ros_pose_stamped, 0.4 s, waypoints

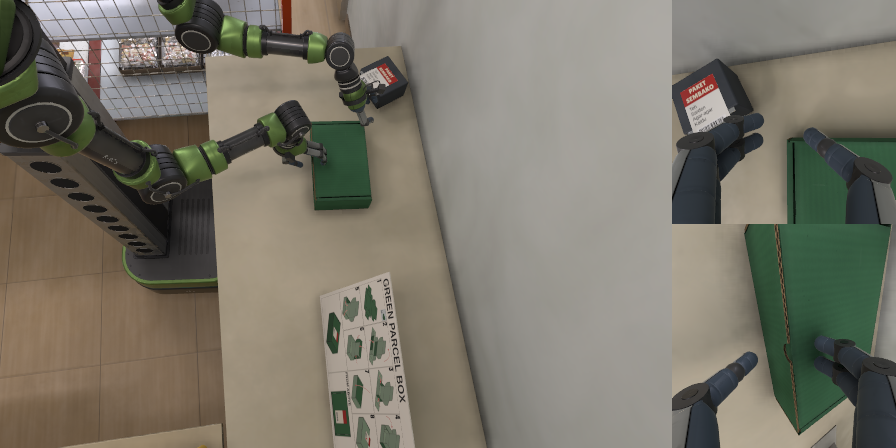R 504 -16 882, 50 0 -87, 87 -1 50, 58, tips 0 -36 145, 12 40 147, -12 39 146. L 683 115 950, 49 14 -86, -6 -98 -20, 41, tips 0 29 145, 12 -29 146, -12 -29 146. Base. Camera 446 -613 2103, 10 31 -95, 100 -5 8
right_pose: {position: {x: 0.5035, y: -0.0159, z: 0.8819}, orientation: {x: 0.685, y: 0.682, z: 0.183, w: 0.181}}
right_gripper: {position: 0.0582}
right_thumb: {thumb_x: 0.0000, thumb_y: -0.0362, thumb_z: 0.1455}
right_index: {index_x: 0.0115, index_y: 0.0395, index_z: 0.1468}
right_middle: {middle_x: -0.0115, middle_y: 0.0387, middle_z: 0.1462}
left_pose: {position: {x: 0.6825, y: 0.1150, z: 0.9500}, orientation: {x: -0.962, y: 0.056, z: -0.251, w: 0.087}}
left_gripper: {position: 0.0408}
left_thumb: {thumb_x: 0.0000, thumb_y: 0.0291, thumb_z: 0.1447}
left_index: {index_x: 0.0115, index_y: -0.0289, index_z: 0.1461}
left_middle: {middle_x: -0.0115, middle_y: -0.0287, middle_z: 0.1462}
base: {forward: 0.0000, left: 0.0000, turn_left: 0.000}

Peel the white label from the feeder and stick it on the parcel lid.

right_pose: {position: {x: 0.5044, y: -0.0235, z: 0.9248}, orientation: {x: 0.764, y: 0.604, z: 0.190, w: 0.128}}
right_gripper: {position: 0.0458}
right_thumb: {thumb_x: 0.0000, thumb_y: -0.0297, thumb_z: 0.1445}
right_index: {index_x: 0.0115, index_y: 0.0318, index_z: 0.1464}
right_middle: {middle_x: -0.0115, middle_y: 0.0313, middle_z: 0.1462}
left_pose: {position: {x: 0.6603, y: 0.1822, z: 0.9588}, orientation: {x: -0.924, y: 0.184, z: -0.267, w: 0.202}}
left_gripper: {position: 0.0394}
left_thumb: {thumb_x: 0.0000, thumb_y: 0.0289, thumb_z: 0.1455}
left_index: {index_x: 0.0115, index_y: -0.0275, index_z: 0.1461}
left_middle: {middle_x: -0.0115, middle_y: -0.0273, middle_z: 0.1467}
base: {forward: 0.0001, left: 0.0000, turn_left: 0.000}
